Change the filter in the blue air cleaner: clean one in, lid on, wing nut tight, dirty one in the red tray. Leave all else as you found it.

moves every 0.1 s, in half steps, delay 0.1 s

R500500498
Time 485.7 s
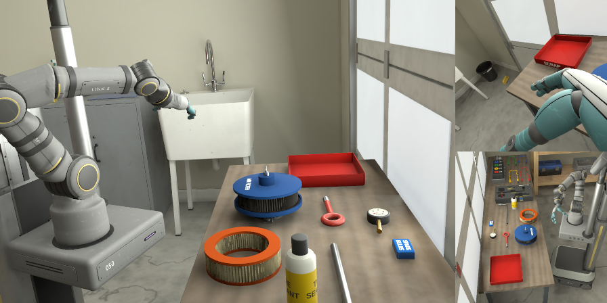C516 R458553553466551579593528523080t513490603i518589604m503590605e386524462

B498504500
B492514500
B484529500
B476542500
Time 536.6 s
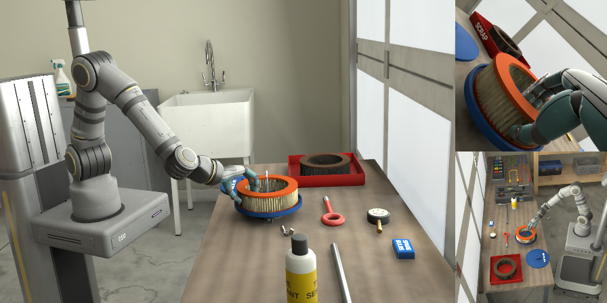C516 R504602514536591520579458545037t513514604i518564606m503564605e418517517

R504390565484478498500
R507422600472460496500
R510460631462444494500
R511482649459440492500
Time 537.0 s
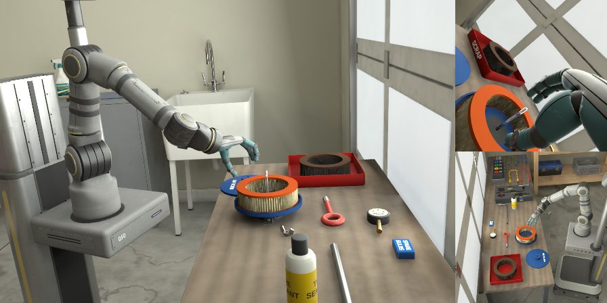C516 R505585522536592517575461554058t513504604i518575606m503575605e410513528

R510494659457438491500
R509498661457438491500
R509500663457438491500
R510506659457438491500
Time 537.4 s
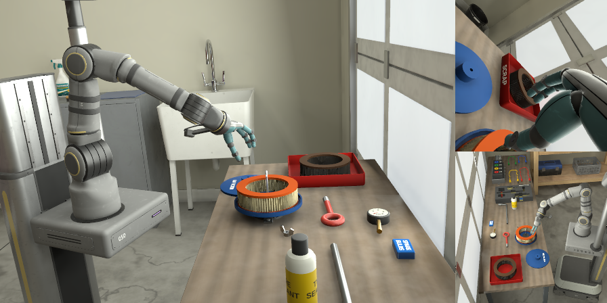C516 R506583546535593507551475583059t513504604i518575606m503575605e409512532

R509524649459440490500
R508548629463444490500
R505582596475460494500
R502608563
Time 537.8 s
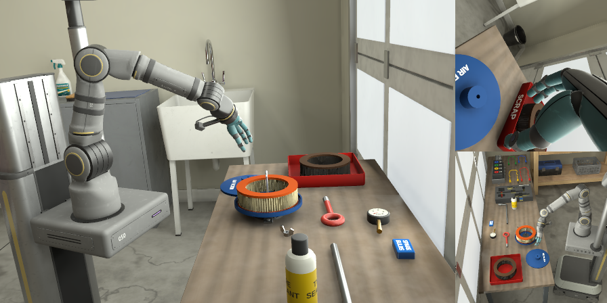C516 R508586570539592497520494598059t513504604i518575606m503575605e416514532

R501612533
R500598512
R500564502
hold
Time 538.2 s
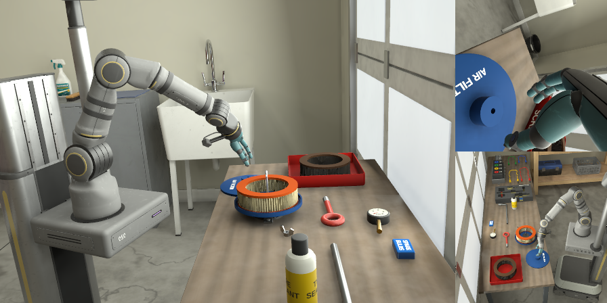C516 R508602578540591496510500600059t513504604i518575606m503575605e427518530

hold
hold
hold
hold
hold
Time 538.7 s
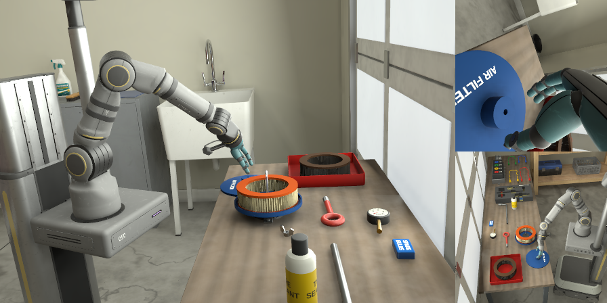C516 R508607578540591496510500600059t513504604i518575606m503575605e429519529

R498520498
R498540500
R498558500
R498558500
R498542498
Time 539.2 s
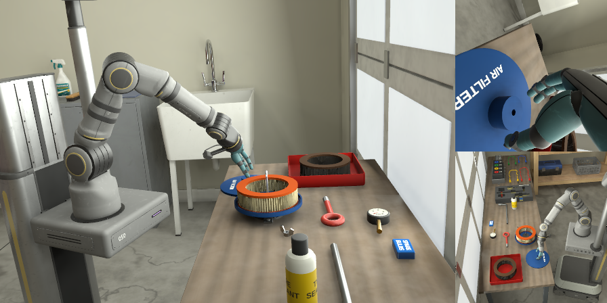C516 R508611578540591496510500599059t513504604i518575606m503575605e432521527

R498524498
hold
Rt500504500i500498500m500497500
Rt500506500i500496500m500495500
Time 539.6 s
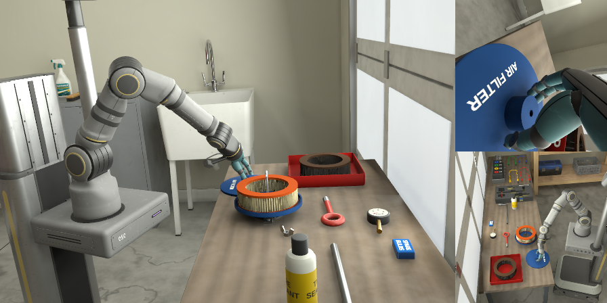C516 R508617578540591496510500599059t513504604i518575606m503575605e436524525

Rm500495500
Rt500505500i500496500m500495500
Rt500505500i500496500m500495500
Ri500496500m500495500
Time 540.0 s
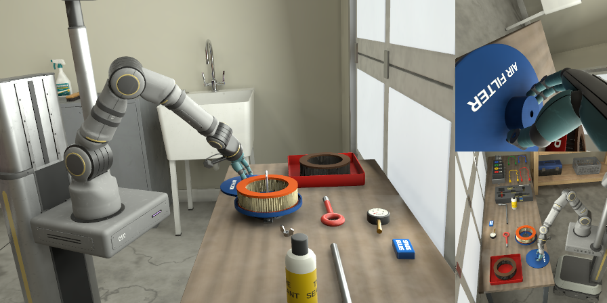C516 R508617578540591496510500600048t513509604i518571606m503570605e436524525

Rt500504500i500496500m500495500
Rt500499500i500495500m500495500
Ri500495500m500495500
Ri500494500m500499500
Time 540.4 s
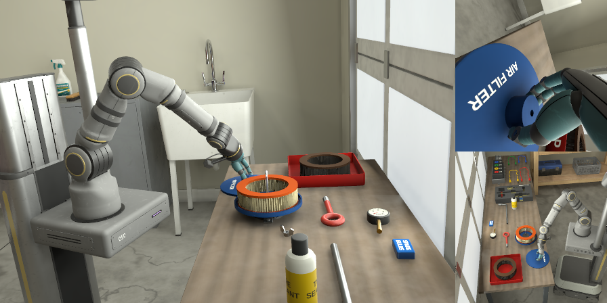C516 R508617578540591496510500600040t513512605i518566606m503564605e436524525

Rt500508499i500496499m500499499
Rt501517498i500494499m500498499
Rt501521496i500491498m500495498
Ri499490498
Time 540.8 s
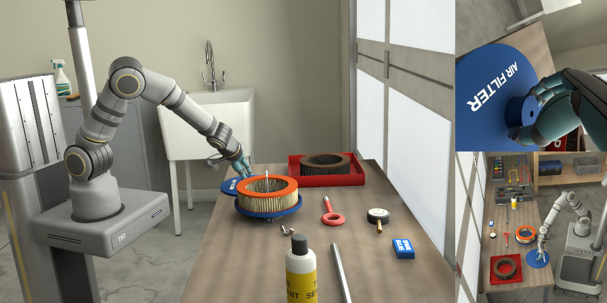C516 R508617578540591496510500600037t513514604i518564605m503563605e436524525

Rt502519496i499487497m500492498
hold
hold
R500464498
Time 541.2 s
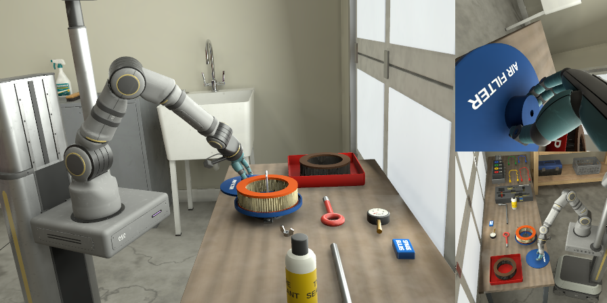C516 R508617578540591496510500600036t513514604i518564605m503562605e436524525

R500428498
R500384498
R499356494
R501344480t500521495i500486497
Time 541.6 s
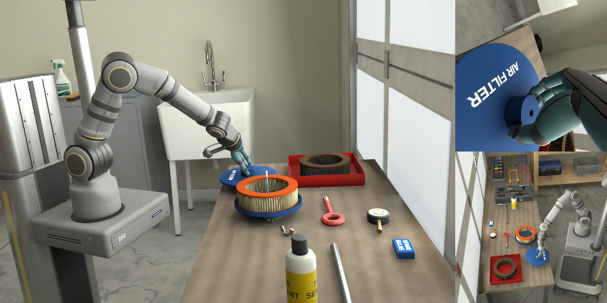C516 R508606578540591496510500600036t514514604i518564605m503561605e431520528

R506346458
R514368423
R521396390
R528434361
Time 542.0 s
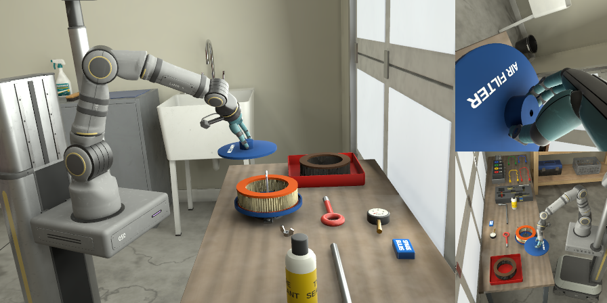C516 R509583572540591496510500600036t513514604i518563605m503562605e419515532

R530464345
R533486339
R533496337
R531502341
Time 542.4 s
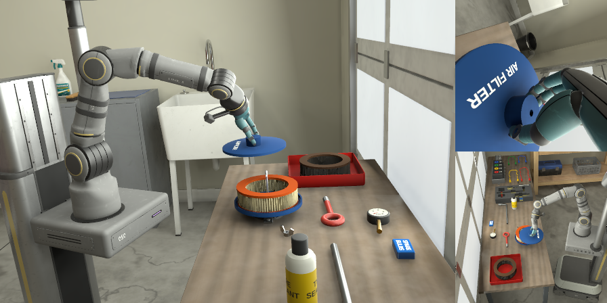C516 R514577548540591496510500600036t513514604i518563605m503562605e419515528

R528510348
R520528384
R514546423
R508542461
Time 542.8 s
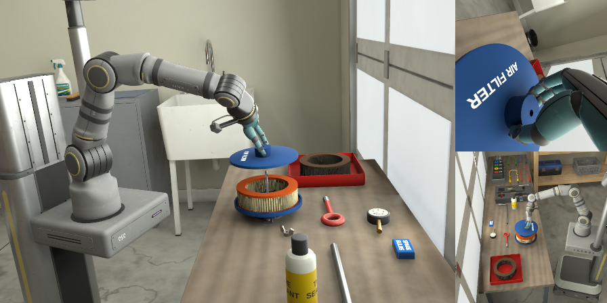C516 R518580526540591496510500600036t513514604i518563605m503562605e425519519

R502526484
hold
hold
hold
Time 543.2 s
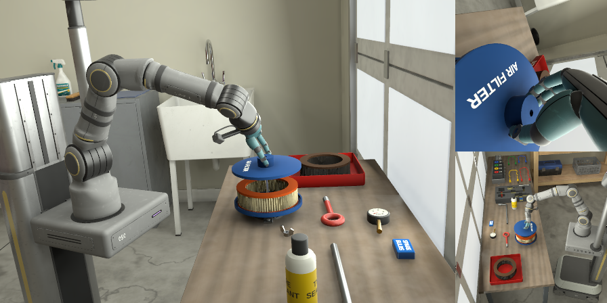C516 R519584523540591496510500600036t513514604i518563605m503562605e427521517

R500514500
R498530500
R498546500
R498552498
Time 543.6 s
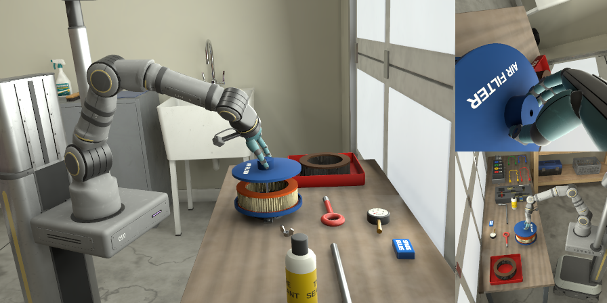C516 R519587523540591496510500600036t513514604i518563605m503562605e427521516

R498554498
R500550498
R500536500
hold
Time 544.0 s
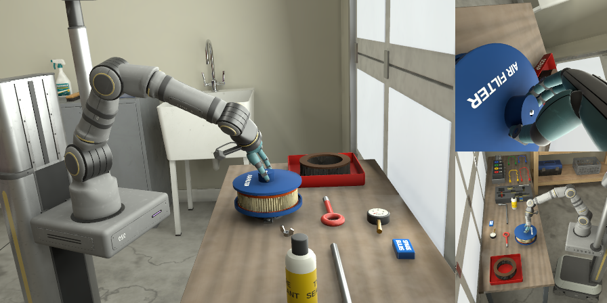C516 R519596523540591496510500600035t513514604i518564605m503562605e429523515

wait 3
R498500498t500511498i499493499m501496499
Rt501500500i500499500m500499500
Rt500499500i500501500m500501500
Rt500499500i500502500m500502500
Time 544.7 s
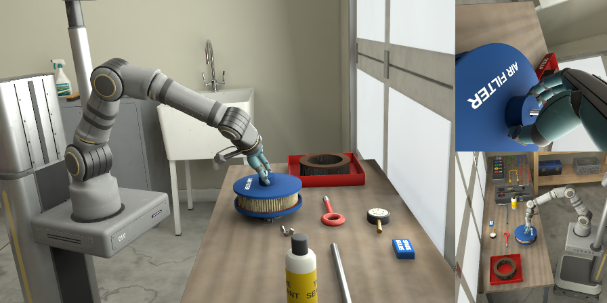C516 R519597523540591496510500600039t513512604i518565605m503563605e430523514

Rt500499500i500502500m500502500
Rt500498500i500502500m500503500
Rt500496500i500504500m500506500
Rm500505500
Rt500498500
hold
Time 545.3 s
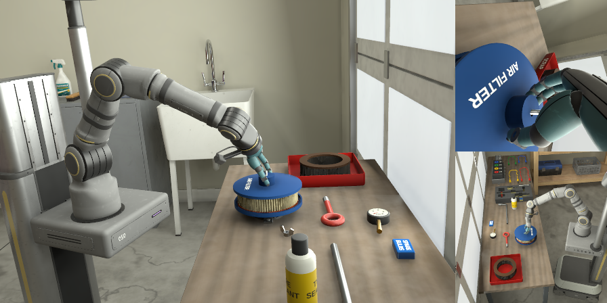C516 R519597523540591496510500599047t513509604i518569605m503569605e430523514

R500482498
R500450498
R505430481501508504500t500503500i499499500m500499500
R511428453506524513500t500510500i499495500m500497500
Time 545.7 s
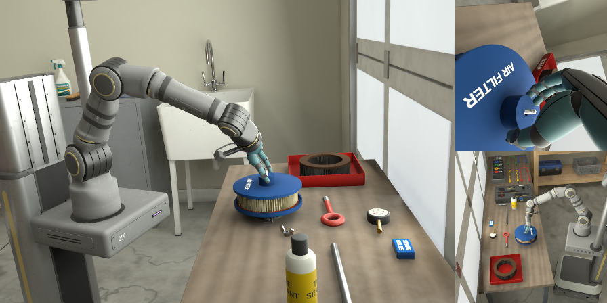C516 R519594523540591496510500599048t513509604i518570605m503570605e429523514

R518446422510542524500t500503500i500499500m500499500
R526468397515556533500t500509499i500494499m500496499
R528486383517564535500t500497500i501500500m500499500
R529500379519568537500i500501500
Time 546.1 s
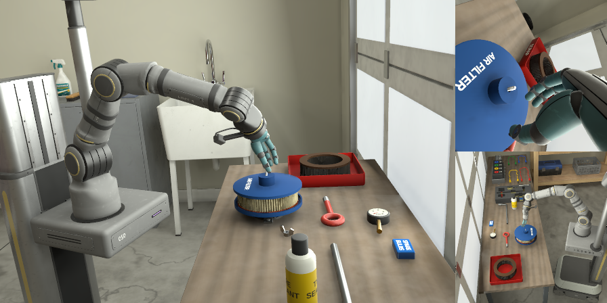C516 R522585511527596494531497595037t513516604i518565605m503567605e430524514

R528516385519568537500i500502500
R526532397517564535500
R521560414514552528500
R514590435507532517500
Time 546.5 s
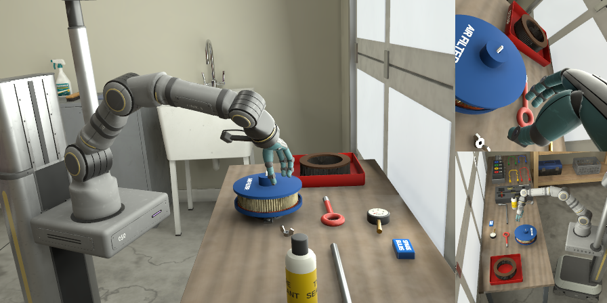C516 R525588494506600498563498577043t513512604i518567605m503567605e438532508

R509606457
R504604476
R502578490
R500546498
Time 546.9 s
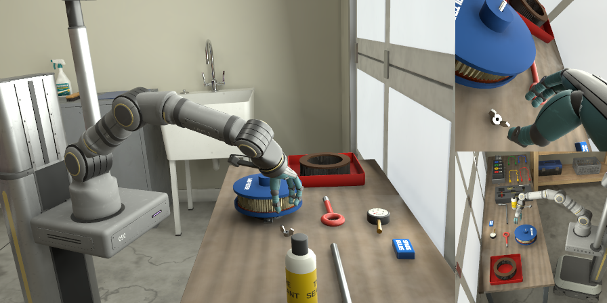C516 R527604487500600500571500571043t513512604i518567605m503567605e443540503

hold
hold
hold
hold
R499518506500502500500t500503500i500498500m500497500
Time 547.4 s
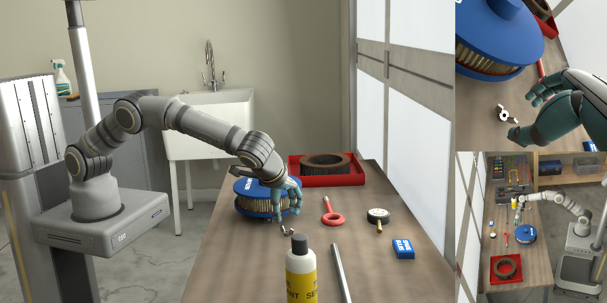C516 R527608487500600500571500571043t513512604i518567605m503567605e444542502

R500538512t500506500i500495500m500495500
R500552516m500495500
R500552512500502500500t500501500i500500501m501500500
R499548508t500505500i500497500m500498500
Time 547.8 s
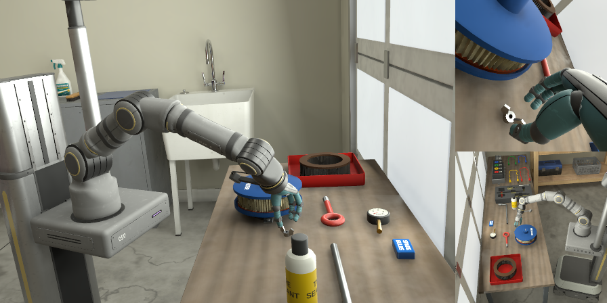C516 R527613489500600500571500570034t513516605i518563605m503562605e444542502

R499542504t500501500i500498500m500499500
R498530500t500503500
R498516500t500499500
hold
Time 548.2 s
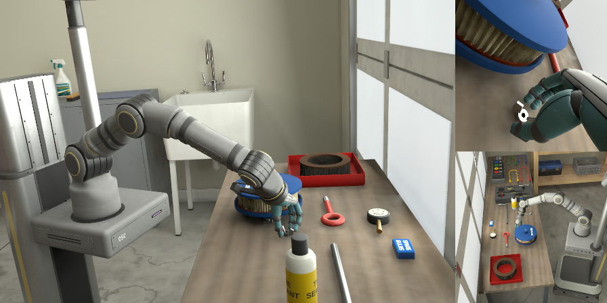C516 R527620489500600500572500570030t513518605i518561605m503561605e445544501

Rt500502500i500497500m500497500
Rt500505500i500495500m500495500
Ri500495500m500495500
Rt500505500i500495500m500495500
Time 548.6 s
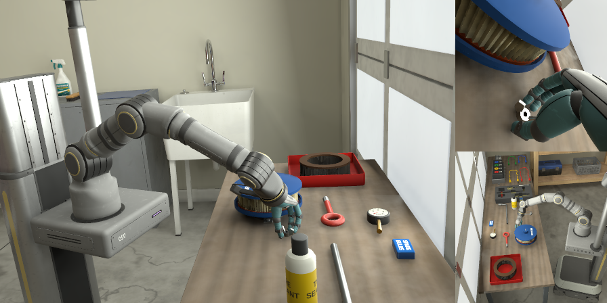C516 R527620489500600500572500570025t513521605i518558605m503558605e445545501

Rt499505500i500495500m500495500
Ri500495500m500495500
Rt500505500i500495500m500495500
Rt500505500i500495500m500495500
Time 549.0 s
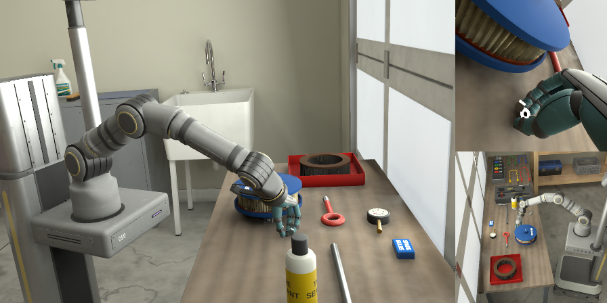C516 R527620489500600500572500570014t513526605i518552605m503552605e445544501

Rt500505500i500495500m500495500
Rt500503499i500498499m500499499
Rt501507498i500497499m500499499
Rt501511496i499495498m500498498
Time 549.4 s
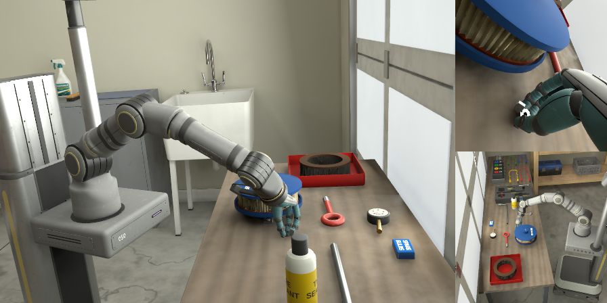C516 R527620489500600500572500570010t513527605i518550606m503550606e445544501

Rt501512496i499493497m500496498
Rt501512496i499492497m500495498
hold
Rt501511497
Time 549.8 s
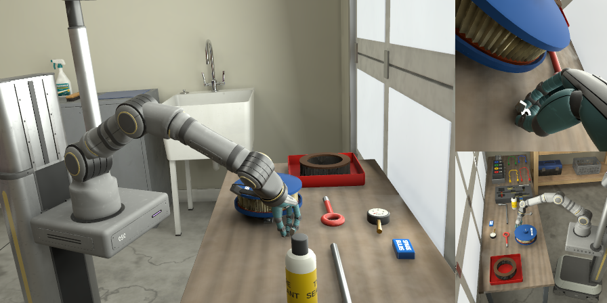C516 R527620489500600500572500570008t513529604i517549605m503550605e445545501

hold
hold
R500462500
R500422500
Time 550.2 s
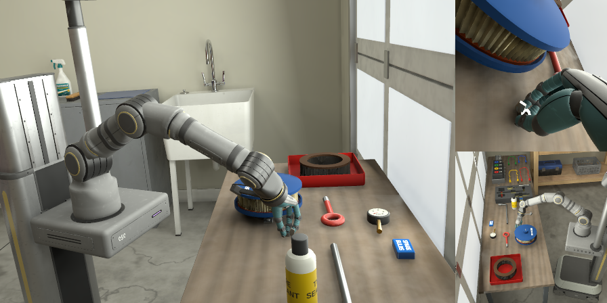C516 R527620489500600500572500570008t513529605i517549605m503550605e445545501

R500374500
R497348504
R494340523500494500500
R489352547500484500500
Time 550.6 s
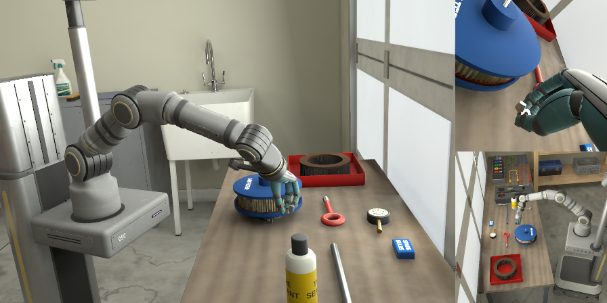C516 R527602490500600499572500570008t513529605i517549605m503550605e442539504

R482386576500460500500
R477424598502436500500
R473458619502418502500
R470480629502414502500t500511496i500493498
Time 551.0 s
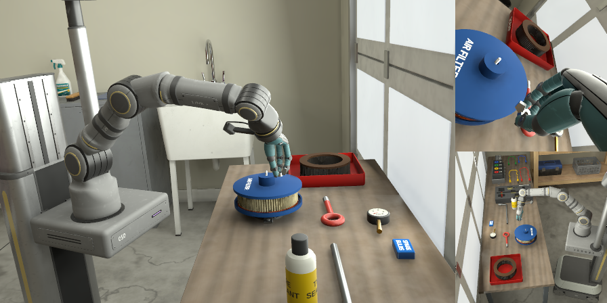C516 R524584501501600499555500583008t513529605i517549605m503550605e440534508

R470494625500420502500
R475498607500434500500
R483500570500456500500
hold
